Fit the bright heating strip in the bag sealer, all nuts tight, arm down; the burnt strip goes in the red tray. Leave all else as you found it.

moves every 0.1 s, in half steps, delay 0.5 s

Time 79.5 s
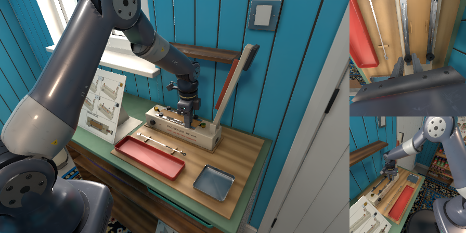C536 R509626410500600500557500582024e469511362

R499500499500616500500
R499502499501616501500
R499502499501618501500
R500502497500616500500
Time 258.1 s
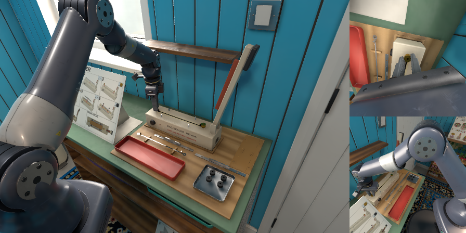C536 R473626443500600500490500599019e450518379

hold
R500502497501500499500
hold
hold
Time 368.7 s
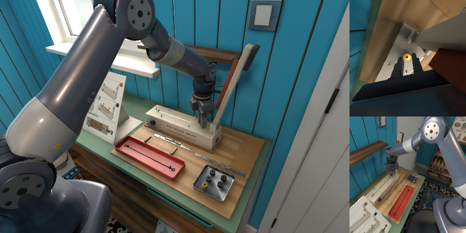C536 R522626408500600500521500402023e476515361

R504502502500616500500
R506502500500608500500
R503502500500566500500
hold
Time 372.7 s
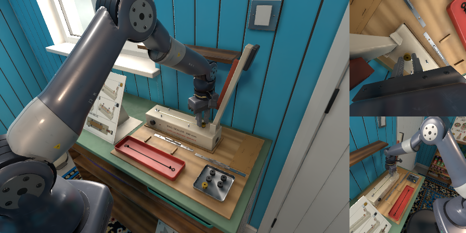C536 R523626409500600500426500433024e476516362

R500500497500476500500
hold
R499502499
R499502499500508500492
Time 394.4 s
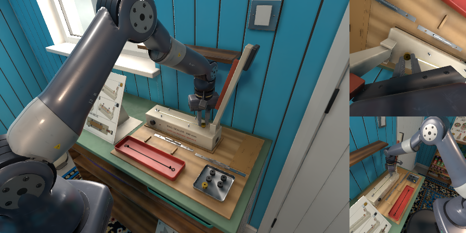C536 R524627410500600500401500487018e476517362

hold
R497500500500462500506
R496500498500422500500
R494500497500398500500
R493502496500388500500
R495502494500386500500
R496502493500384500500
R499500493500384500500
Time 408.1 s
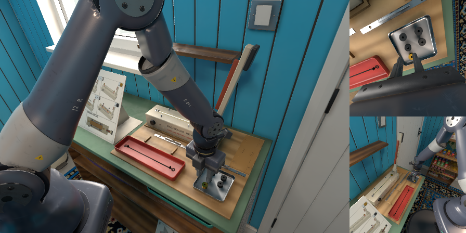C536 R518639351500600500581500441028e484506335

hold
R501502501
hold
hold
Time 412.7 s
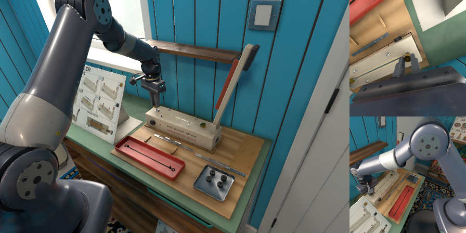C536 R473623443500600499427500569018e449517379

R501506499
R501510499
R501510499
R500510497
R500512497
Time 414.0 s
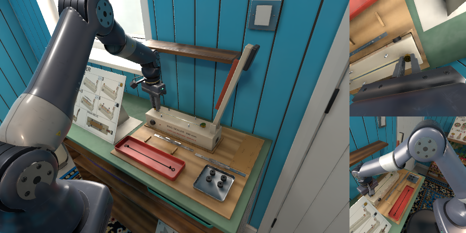C536 R474626443500600500427500569018e450518379

R499502499500614500500
R499502499500612500500
R499502499500612500500
R499502499501610501500
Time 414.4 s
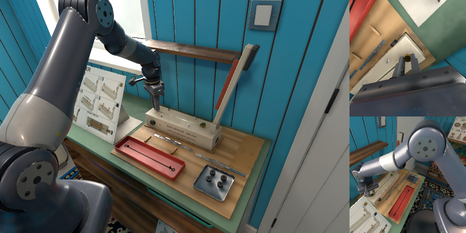C536 R474626443500600500469500595018e450518379

R497502500501612501500
R497502500500612500500
R499502501500612500500
R499502501501612501500
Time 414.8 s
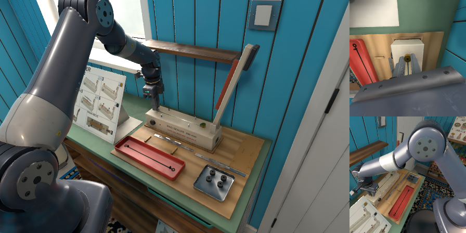C536 R474626443500600500552500586018e450518379

R499502501501610501500
R499502501500610500500
R499502501500604500500
R500502500503564500500
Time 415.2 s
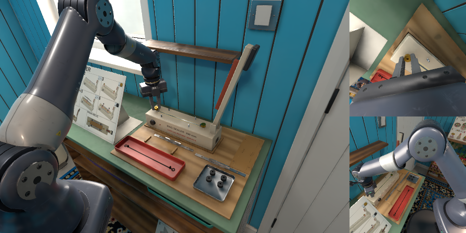C536 R473626443500600500599500516018e450518379

hold
hold
hold
R500502500500482500506
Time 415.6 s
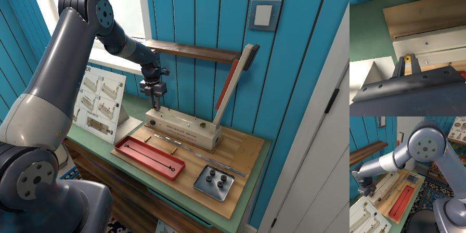C536 R473626443500600499579499439018e450518379

R500502500500460500500
R499502499500428500500
R500500497500402500500
R500500497500392500500
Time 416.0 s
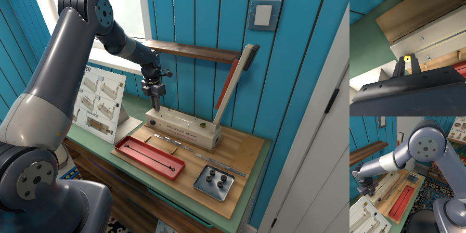C536 R473626443500600500573500431018e449517379

R500502497500388500500
R500502497500388500500
R500500497500390500500
R500500500500388500500
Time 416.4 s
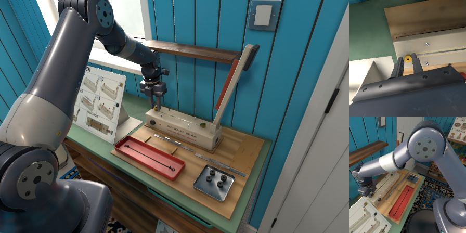C536 R473626443500600500597500476024e449518379

R500500500500388500500
R499502499500388500500
R500502497500388500500
R500502497500390500500
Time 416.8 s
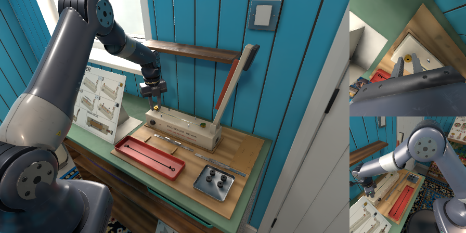C536 R473626443500600500582500557024e450518379

R500500497500388500500
R500500497500388500500
R500502500501398499500
R500502500501438499500
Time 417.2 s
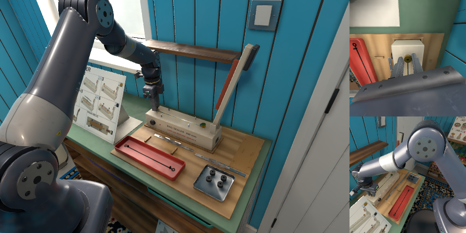C536 R473627443500600500511500599024e450518379

R500500497500478500500
R500500497
hold
hold
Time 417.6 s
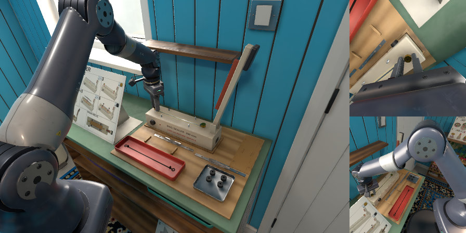C536 R473627443500600500434500575024e449518379

hold
hold
R500500497
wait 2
R500502497
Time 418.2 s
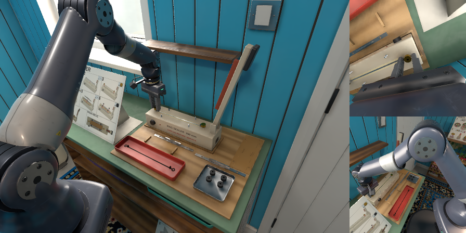C536 R473626443500600500427500568024e449518379

hold
R500500497501510501492
R501500499501528501500
R501500499500554500500
R500502497500584500500
R500502497500606500500
R500502497500612500500
R500502497500612500500
R500502497499612501500
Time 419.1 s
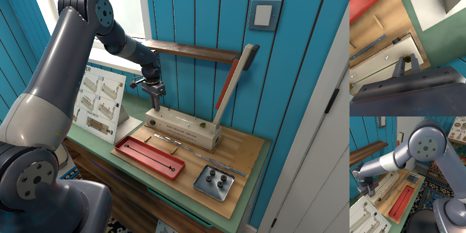C536 R473626443500600500438500579018e450517379

R502500496499610501500
R502500496500610500500
R502500496500612500500
R502500496500614500500
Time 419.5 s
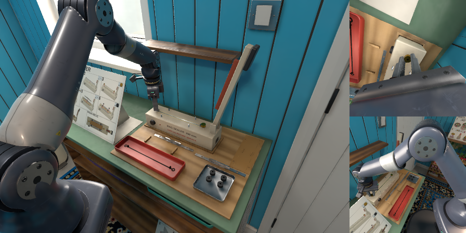C536 R473626443500600501512499599018e450517379

R500500494499612501500
R500500494499612501500
R499500496499610501500
R499500496500612500500
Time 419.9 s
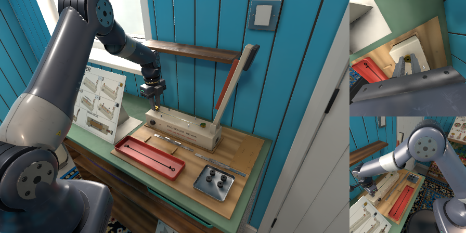C536 R473627443500600501582500557018e450517379

R499500496500586500500
R499500496499542501500
hold
hold
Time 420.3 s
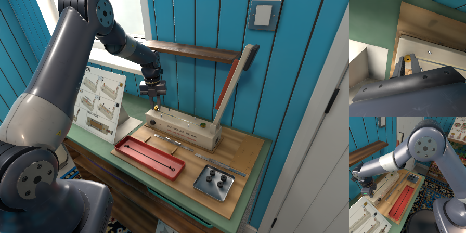C536 R473627443500600500597500475018e450517379

R499500496500480500506
R499500496500458500500
R500500497499428499500
R500502500499402499500
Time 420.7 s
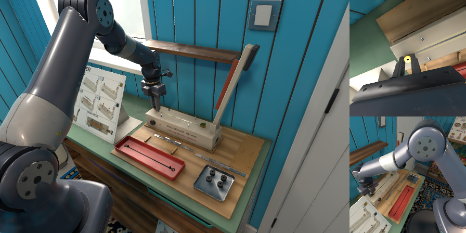C536 R473627443500600500572500431018e450517379

R499502499500390500500
R500500497500390500500
R501500499500390500500
R500502500500388500500
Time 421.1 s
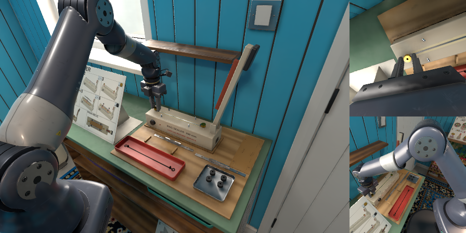C536 R473626442500600500586500448024e450517379

R499502499500388500500
R500500497500390500500
R500500497500388500500
R500500497500388500500
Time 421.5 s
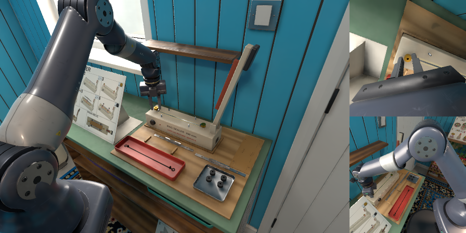C536 R473626443500600500596500528024e450517379

R499502499500390500500
R500502500501388499500
R500500500501388499500
R500500497500396500500
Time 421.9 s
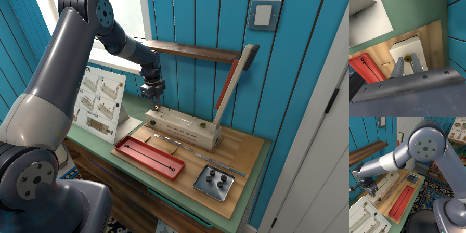C536 R473627443500600500541500591024e450517379

R500500497500434500500
hold
hold
hold
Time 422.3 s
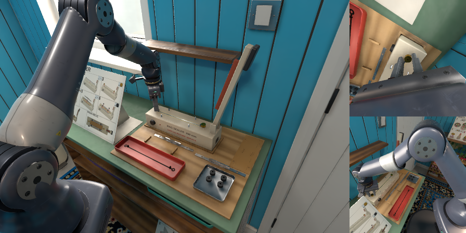C536 R473627443500600500460500591024e450517379

R499502499500518500491
R499502499500540500500
R500502497500572500500
R501500499500598500500
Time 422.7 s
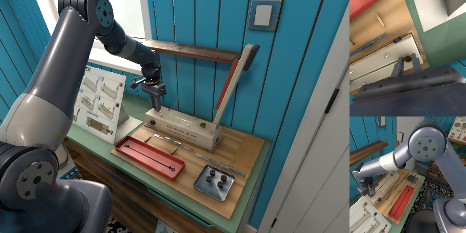C536 R473626443500600500427500568024e450517379

R501500499500608500500
R500500497500610500500
R500500497500610500500
R500500497500612500500
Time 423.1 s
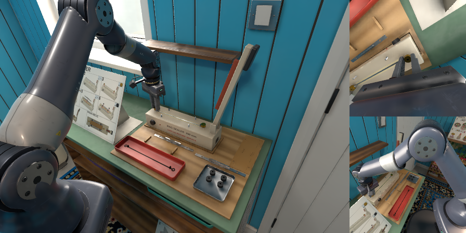C536 R473627443500600500444500583019e450517379

R502500496500612500500
R502500496500612500500
R500500497500612500500
R500500497500610500500
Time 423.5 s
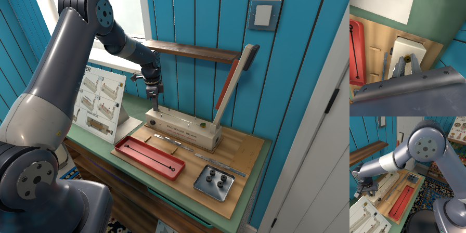C536 R473627443500600500523500597018e450517379

R500500497500612500500
R500500497500612500500
R500500497500612500500
R500500497500604500500
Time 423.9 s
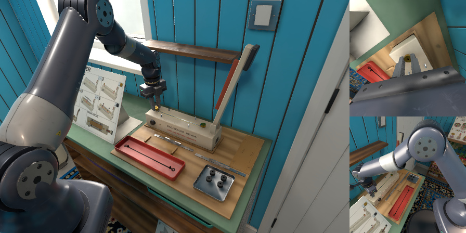C536 R473627443500600500588500547018e450517379

R500500497501564501500
hold
R500500497500502500500
hold
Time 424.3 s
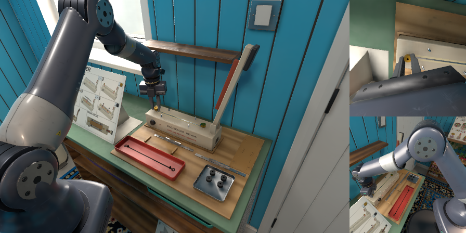C536 R473627443500600500593500464018e450518379

R500500497500496500506
R500500497500482500500
R500500497500462500500
R499500499500430500500
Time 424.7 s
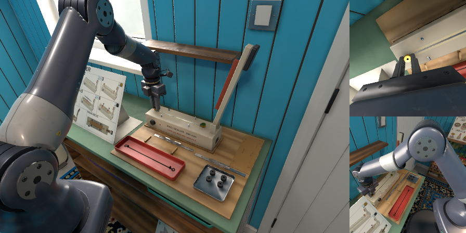C536 R473627443500600500572500431018e450517379

R499502499500402500500
R500502500500390500500
R501500499500390500500
R500500497500388500500
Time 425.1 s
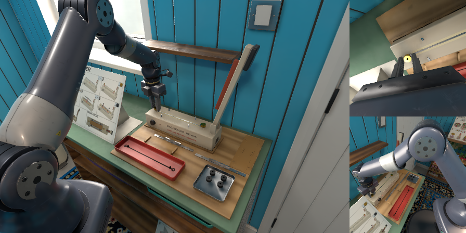C536 R473626443500600500579500439024e450517379

R500502497501390499500
R499502499501388499500
R499500499500388500500
R500500500500390500500
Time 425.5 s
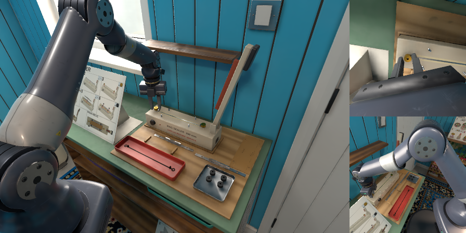C536 R473627443500600500600500508024e450518379

R501502499500388500500
R500502497500388500500
R500500497500388500500
R500500497501390499500
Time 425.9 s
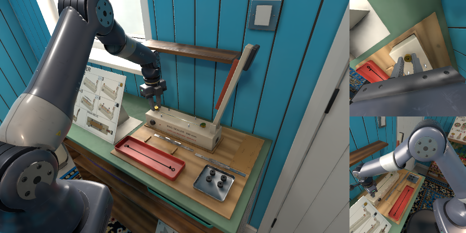C536 R473627443500600500560500580024e450517379

R500500500501396499500
R499502499500436500500
hold
R500500497500498500500
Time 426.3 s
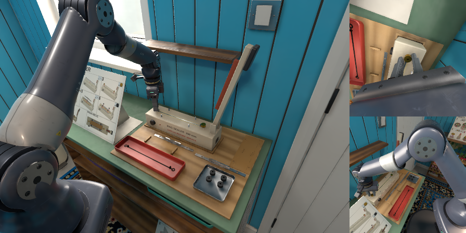C536 R473627443500600500479500598024e450518379

hold
hold
hold
R500502500500518500492
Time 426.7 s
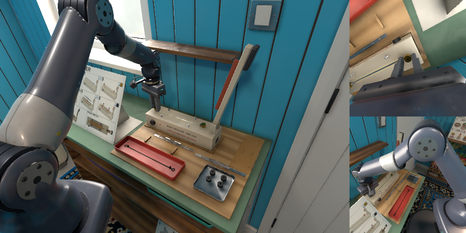C536 R473627443500600500427500569024e450518379

R500502500500540500500
R500502497500570500500
R500500497500598500500
R500500497500610500500
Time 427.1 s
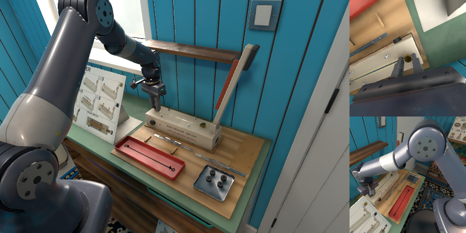C536 R473626443500600500427500569024e450517379

R500500497500612500497
R500500497500612500500
R500500497500612500500
R500500497500612500500
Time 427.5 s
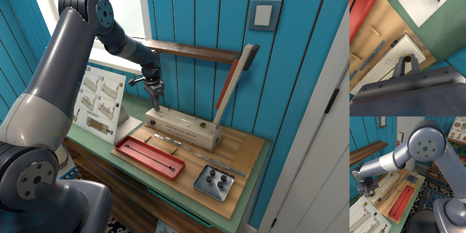C536 R473627443500600500470500595018e450518379

R500500497500610500500
R500500497500610500500
R499500499500612500500
R499500499500612500500
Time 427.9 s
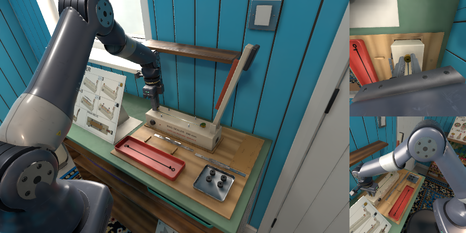C536 R473627443500600500553500585018e450518379

R500500497500610500500
R500500497500612500500
R500500497500604500500
R500500497500564500500
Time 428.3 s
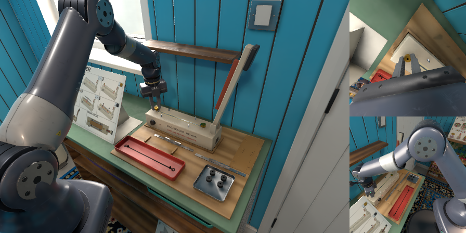C536 R473627443500600500599500517018e450518379

R500500497500522500500
hold
hold
R500500497500480500506
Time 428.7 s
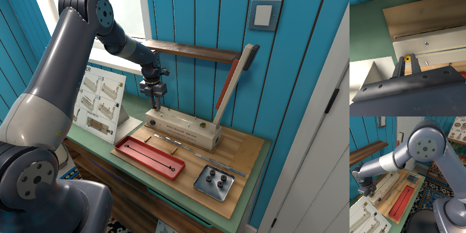C536 R473627443500600500579500438018e450518379

R500500497500458500500
R500500497500430500500
R500500500500402500500
R500500500500392500500
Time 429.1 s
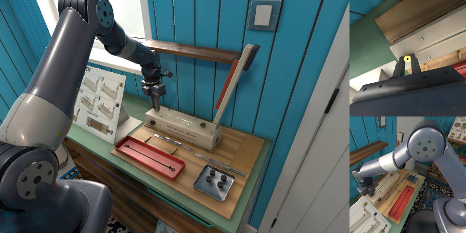C536 R473627443500600500572500431018e450518379

R499502499500390500500
R500502497500388500500
R500500497500390500500
R501500499500390500500
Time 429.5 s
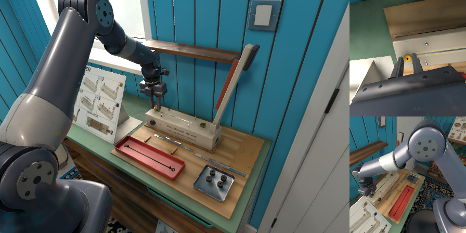C536 R473626443500600500597500476024e450518379

R500502500500390500500
R499502499500388500500
R499500499500388500500
R500500497500388500500
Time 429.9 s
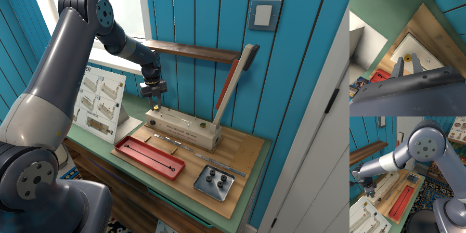C536 R473626443500600500582500557024e450517379

R500502497500390500500
R500502497500388500500
R500500500501396501500
R500500500501436501500
